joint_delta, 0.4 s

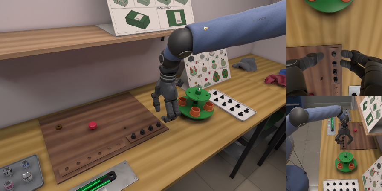R joints 138 19 -128 103 -61 40 -9, 734 -66 74, -1 0 -100, -100 2 1, 45, tips 0 -41 167, 15 27 160, -15 27 160. Torso joints 360. Base. Camera 262 327 574, 71 -43 -55, -48 -87 6

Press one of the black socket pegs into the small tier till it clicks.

R490500503508511485494481t500513491i500495500m500494500 B500500500
